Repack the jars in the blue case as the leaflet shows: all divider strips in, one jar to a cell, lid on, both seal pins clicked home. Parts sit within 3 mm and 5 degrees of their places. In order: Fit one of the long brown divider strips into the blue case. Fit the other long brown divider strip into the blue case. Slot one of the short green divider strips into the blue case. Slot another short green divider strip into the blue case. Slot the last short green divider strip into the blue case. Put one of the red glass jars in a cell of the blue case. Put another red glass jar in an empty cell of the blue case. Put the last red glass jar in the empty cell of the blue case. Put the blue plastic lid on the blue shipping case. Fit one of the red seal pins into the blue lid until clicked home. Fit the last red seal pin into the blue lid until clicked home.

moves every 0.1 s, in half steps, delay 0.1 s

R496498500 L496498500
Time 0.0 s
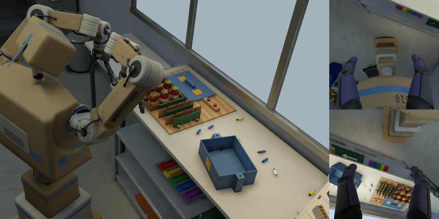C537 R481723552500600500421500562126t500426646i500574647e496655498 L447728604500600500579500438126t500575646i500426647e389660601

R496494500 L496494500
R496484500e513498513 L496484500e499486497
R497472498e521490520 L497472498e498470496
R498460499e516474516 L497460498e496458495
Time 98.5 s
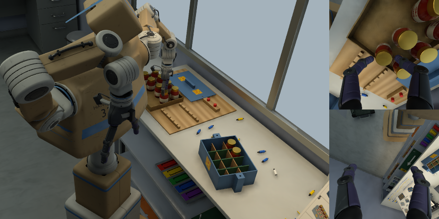C537 R484682444500600500552500585126t500426646i500574647e434616420 L522787673500600500523500597049t500533645i500468646e492673656

Lt500496500i500505500
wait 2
Lt500496500i500505500
Li500505500
Lt500496501i500499500
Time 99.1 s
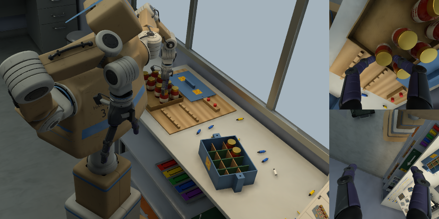C537 R484682444500600500552500585126t500426646i500574647e434616420 L522787673500600500523500597038t500527646i500473647e492673656

Lt500500501i500501500
Lt500495498i500510497
Lt500489496i500521493
Lt500484495i500526491
Lt500484495i500524492
L499496498t500483495
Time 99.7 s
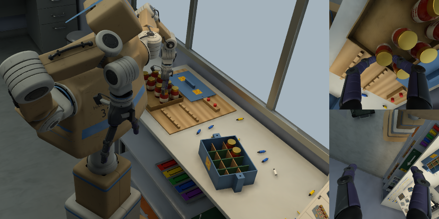C537 R484682444500600500552500585126t500426646i500574647e434616420 L522787673500600501523500597034t500526645i500475646e492673656

hold
hold
Lt500484495
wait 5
L500460500
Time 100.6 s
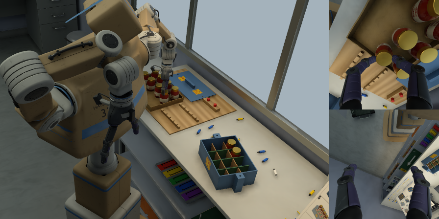C537 R484682444500600500552500585126t500426646i500574647e434616420 L522787673500600501523500597034t500526646i500475646e492673656

L500424498
L503400486
L513398472
L533418448e498456491
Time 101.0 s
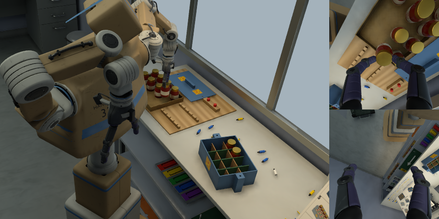C537 R484682444500600500552500585126t500426646i500574647e434616420 L523769671500600501523499597034t500525646i500475646e488660654

L551450426498498500500
L563476411
L567490403
L566496401
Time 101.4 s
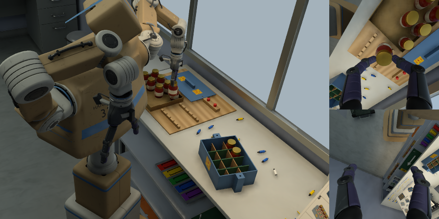C537 R484682444500600500552500585126t500426646i500574647e434616420 L534763656500600501522499598034t500525646i500475646e491657654

L563496404
L563496402e576530500
L565496403
L565496405
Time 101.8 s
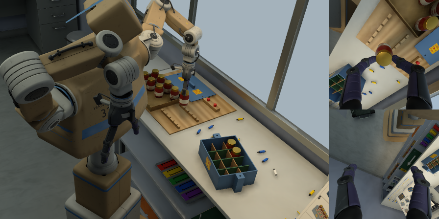C537 R484682444500600500552500585126t500426646i500574647e434616420 L550763634500600501522499598034t500525646i500475646e510663654

L562496406
L563496404
L563496404
L565496403
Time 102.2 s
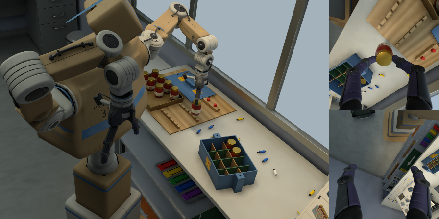C537 R484682444500600500552500585126t500426646i500574647e434616420 L562763617500600500522500598034t500525646i500475646e525668650

L565496405
L562496406
L560496406
L563496402e581520415
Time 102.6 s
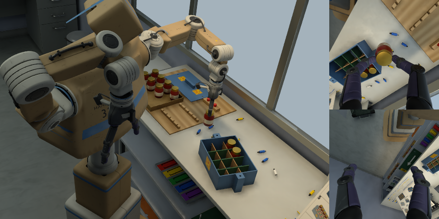C537 R484682444500600500552500585126t500426646i500574647e434616420 L578763594499600500522500598034t500525646i500475646e549679634

L563496402e574500409
L565494405500498498500e567484403
L562496406e561480395
L562496408e549476393
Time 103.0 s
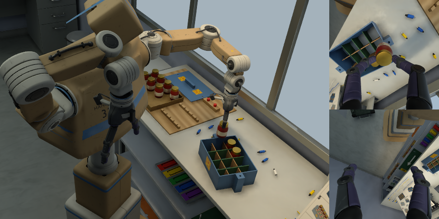C537 R484682444500600500552500585126t500426646i500574647e434616420 L590763577499600500521500598034t500525646i500475646e560678620

L562496408e543472385
L562494408e528476377
L558492413e520488377
L543494434e508500401
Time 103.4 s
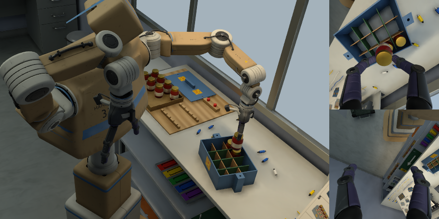C537 R484682444500600500552500585126t500426646i500574647e434616420 L605763556499600500521500598034t500525646i500475646e570672590

L527496455
L512498478
hold
hold
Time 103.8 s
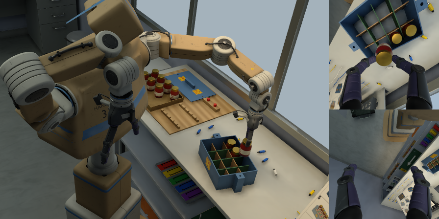C537 R484682444500600500552500585126t500426646i500574647e434616420 L610763549499600500521500598034t500525646i500475646e570673581

hold
hold
hold
L494496501
L493496502
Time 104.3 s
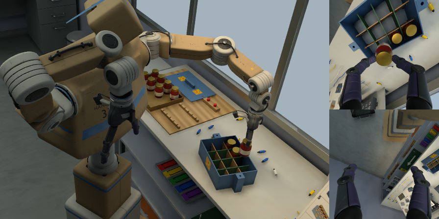C537 R484682444500600500552500585126t500426646i500574647e434616420 L610763549500600500521500598034t500525646i500475646e571673581

hold
hold
hold
L494526499
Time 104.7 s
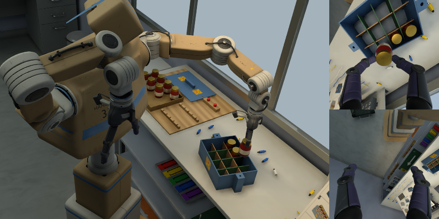C537 R484682444500600500552500585126t500426646i500574647e434616420 L609763550500600500521500598034t500525646i500475646e571673581

L494554499502500500500
L494564501
L496560499
L496562501
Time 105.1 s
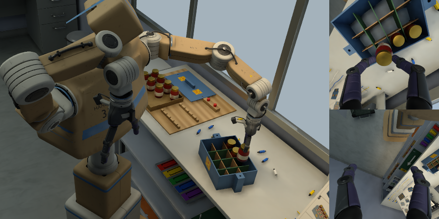C537 R484682444500600500552500585126t500426646i500574647e434616420 L609772549499600501521499598034t500525646i500475646e570679578

L496562501
L496552501
L496540499
L496518499
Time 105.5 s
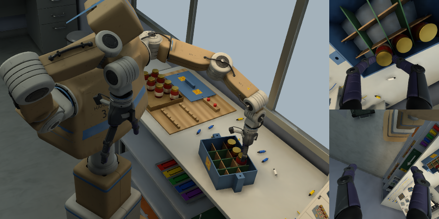C537 R484682444500600500552500585126t500426646i500574647e434616420 L609786550499600501521499598034t500525646i500475646e568688573

L496504501
hold
hold
hold
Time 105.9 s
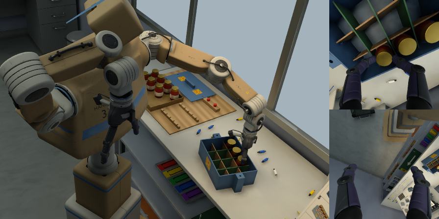C537 R484682444500600500552500585126t500426646i500574647e434616420 L609789549499600501521499598034t500525646i500475646e568691571

hold
hold
hold
L494492501
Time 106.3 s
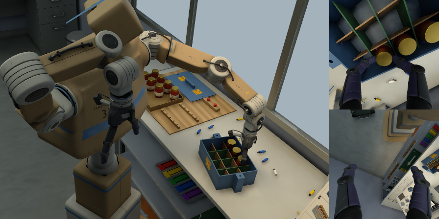C537 R484682444500600500552500585126t500426646i500574647e434616420 L609789549499600501521499598034t500525646i500475646e568691571

hold
L496494501
hold
L496498501
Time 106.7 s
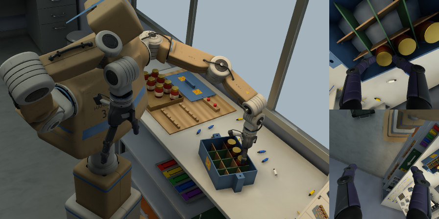C537 R484682444500600500552500585126t500426646i500574647e434616420 L609788549499600501521499598034t500525646i500475646e568690572

L496500499
L496502499t500492498i500512497
L496500501t500499500i500501500
Lt500502500i500498500
